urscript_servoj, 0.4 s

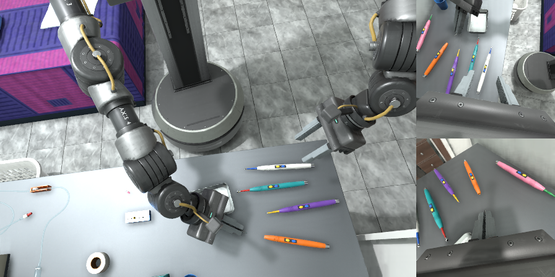R joints 77 -6 -110 15 -25 30 -99, 797 -4 16, 43 58 -69, 81 -59 0, 3. L joints 95 29 -108 61 -52 39 -147, 672 202 109, 4 -59 -81, -98 14 -14, 51. Torso joints 700. Camera 838 -17 699, -40 1 -92, 26 96 -10
servoj([1.3465, -0.1044, -1.9210, 0.2673, -0.4362, 0.5194, -1.7324]) # right
rq_move(248) # right
servoj([1.6554, 0.5079, -1.8808, 1.0620, -0.9146, 0.6737, -2.5648]) # left
rq_move(138) # left
set_torso([0.700])

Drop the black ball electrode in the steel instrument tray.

servoj([1.3867, 0.0032, -1.8076, 0.4976, -0.5016, 0.3707, -1.7731]) # right
rq_move(255) # right
servoj([1.6574, 0.5074, -1.8798, 1.0646, -0.9160, 0.6723, -2.5629]) # left
set_torso([0.699])
